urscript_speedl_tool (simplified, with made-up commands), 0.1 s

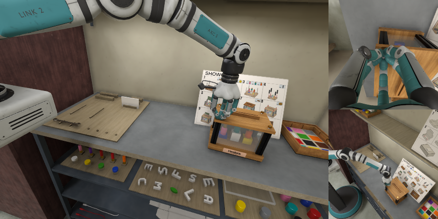R 255 308 564, 0 100 0, 92 0 38, 7, tips 0 -11 146, 11 -4 146, 8 9 146, -6 10 145, -11 -3 145. Base. Camera 486, 3 46 89, 100 -6 0

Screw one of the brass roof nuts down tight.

speedl(in_tool([0.003, -0.002, 0.002, -0.03, -0.03, 1.92]), a=5)
rq_move(255)
set_thumb([0.000, 0.000, 0.000])
set_index([0.000, 0.000, 0.000])
set_middle([0.000, 0.000, 0.000])
set_ring([0.000, 0.000, 0.000])
set_little([0.000, 0.000, 0.000])
set_base([0.000, 0.000, 0.00])
